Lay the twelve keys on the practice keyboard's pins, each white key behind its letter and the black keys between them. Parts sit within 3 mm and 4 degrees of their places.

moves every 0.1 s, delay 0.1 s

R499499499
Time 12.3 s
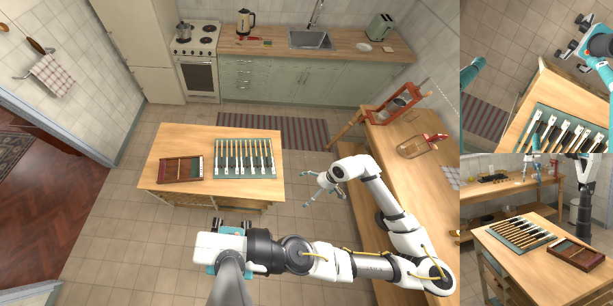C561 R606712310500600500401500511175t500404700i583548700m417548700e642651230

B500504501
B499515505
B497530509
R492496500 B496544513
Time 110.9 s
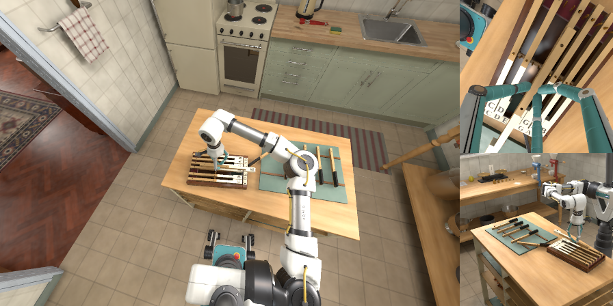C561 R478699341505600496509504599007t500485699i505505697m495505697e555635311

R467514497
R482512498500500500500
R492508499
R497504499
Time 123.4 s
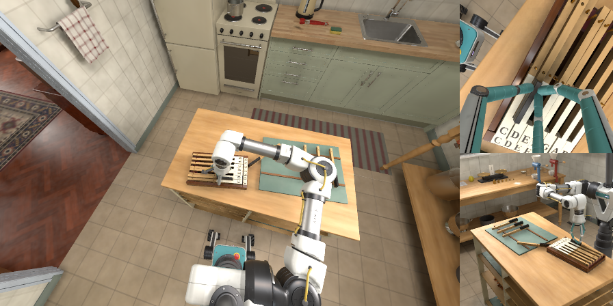C561 R484708328489599505510496599004t500489698i504506697m496506697e579640306

R499504499
R499503499
hold
hold
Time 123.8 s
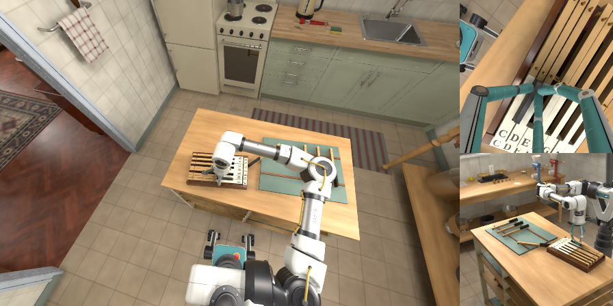C561 R484709328489599505510496599004t500489698i504506697m496506697e579640306

hold
R499500499t500520493i480485489m519485490
Rt500508498i492494497m508494497
Rt500499500i501500500m499500500
Ri501501500m499501500
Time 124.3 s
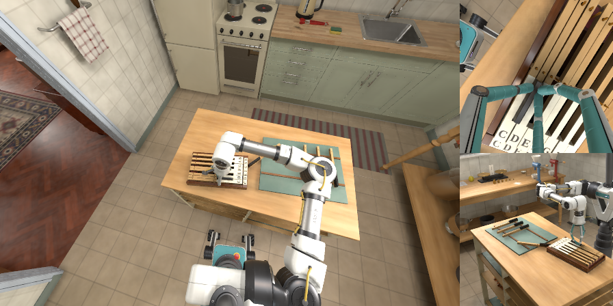C561 R484710328489599506510496599005t500488698i504506697m496506697e579640307

R499497499t500499500i501501500m499501500
R499495500t500499500i501501500m499501500
R499487500t500497500i502501500m498501500
R501480501t500498499i501500499m499500499
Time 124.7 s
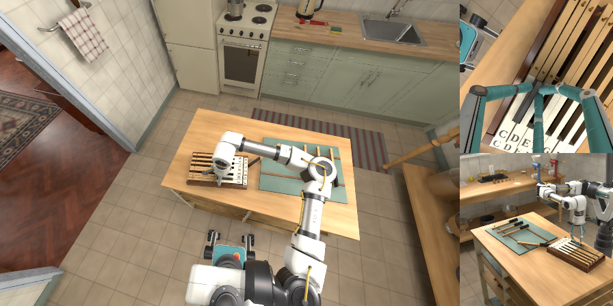C561 R484709328489599505510496599010t500486699i506508698m494508698e579640306

R506476503500501499500t500496500i507502500m494502500
R513477506500504499500i508502501m492501501
R519482509500510500500t500497501i508501502m492501502
R523486512500519500500
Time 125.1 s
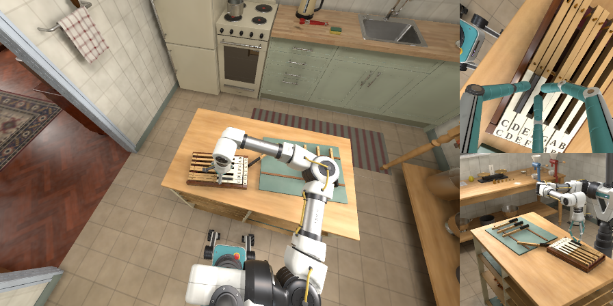C561 R486703329490599506512496599020t500482698i512510698m489510698e580637306

R525491512499530500500t500499501m497500501
R526494513499540500500
R526497513499547500500i501500500e515491491
R527498514500551500500
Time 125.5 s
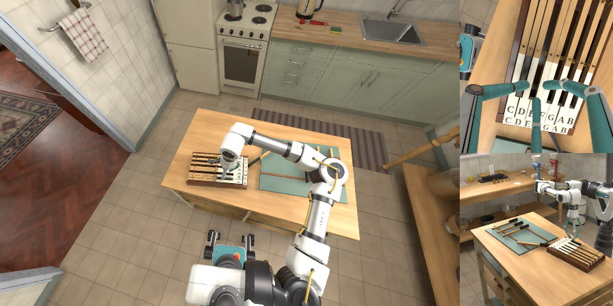C561 R496699334492599508545497589026t500480699i516509699m483509699e587634302

R527499514500553500500
R527499514500554500500
R526499514499554500500
R526499514500554501500
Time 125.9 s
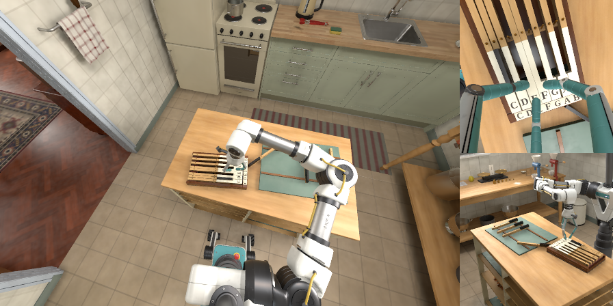C561 R504699338496599510584497555026t500480700i517510699m483509699e590632300

R526499514500554501500e509493493
R527499514500554501500e508495494
R526498514500554501500e506495495
R527499515500553500500e507497495
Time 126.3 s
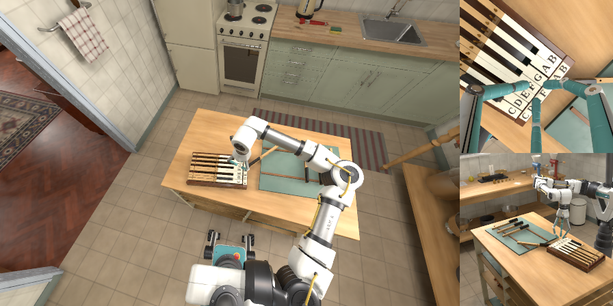C561 R514699344502599510599499489026t500480700i517510699m483509699e593630298

R527499515501552500500
R527499515501550500500
R527499514501543500500
R527499515501534500500
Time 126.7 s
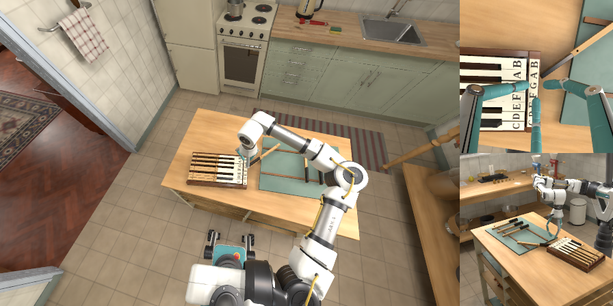C561 R523699348507599508581499441026t500480700i517510699m483509699e594629297

R528501515500522500500
R529503516500512500500
R528507514500506500500
R524509512
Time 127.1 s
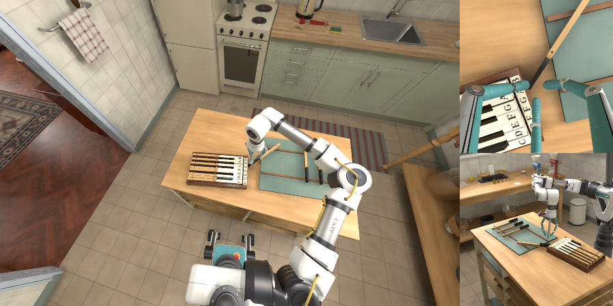C561 R534700354508600505558500419026t500480700i517510699m483509699e598630295

R515509507
R507506503
R501503501
hold
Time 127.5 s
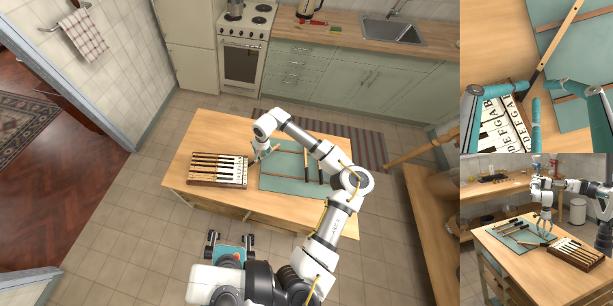C561 R539703356508600505557500418026t500480700i517510699m483509699e600632294

hold
hold
R499506501499500499500
R500514503498500498500
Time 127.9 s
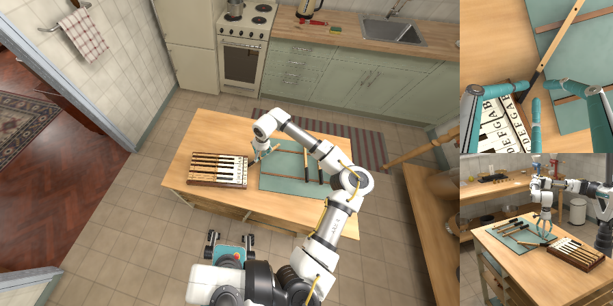C561 R539704357508599506557500418026t500480700i517510699m483509699e600632294

R501523504497501498500
R502528504497501498500
R502526502
R502521501t500503500i498499500m502499500
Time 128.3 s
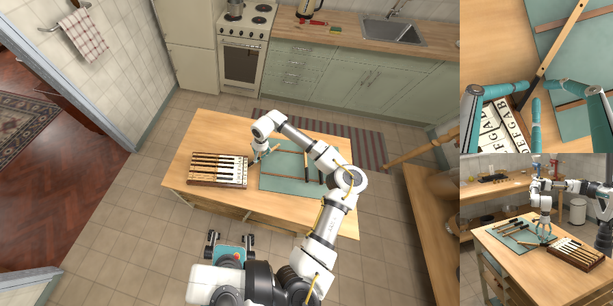C561 R540712358511599502556496418026t500480700i517510699m483509699e598636296

R500513500t500508500i493496500m507496500
Rt500503499i497498499m503498499
R499501499500500500500t500511496i486492495m513492495
Rt500501500i497499500m503499500
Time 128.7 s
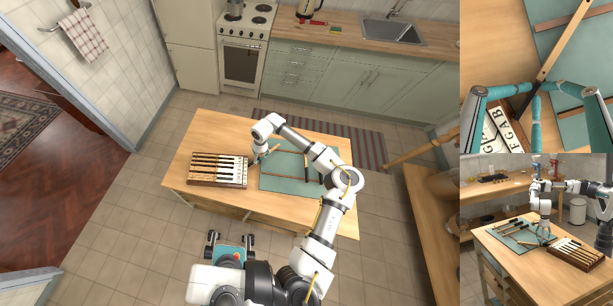C561 R540716358511599502556495417016t500485699i512507699m488507699e598638296

Rt500498501
Rt500499500m497500501
Rt500510496i489492495m511493495
Rt500521492i477486488m523486488
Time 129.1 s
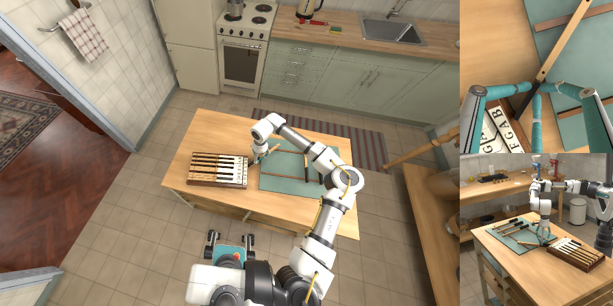C561 R540716358511599502556495417012t500485699i509506699m491506698e598638297

Rt500525490i473483485m527483485
R499497499m524484487
R501486500501500500500i475483486m524483487e501493498
R503473502502500499500e501485496
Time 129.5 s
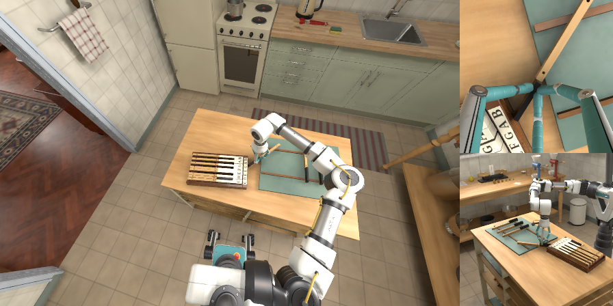C561 R540716358511599501556495417004t500488698i504505697m496505696e598638296

R504461503
R504456502
R500459501501497500500
R494466498501493500500
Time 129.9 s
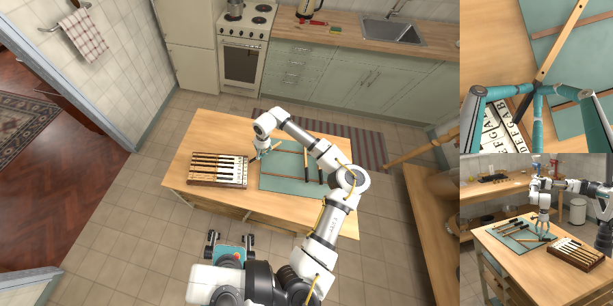C561 R542703360511599503557497418004t500488698i504505697m496505696e598631295

R485473493500483500500
R477481489500473499500
R472486487500463499500
R469491485500455500500
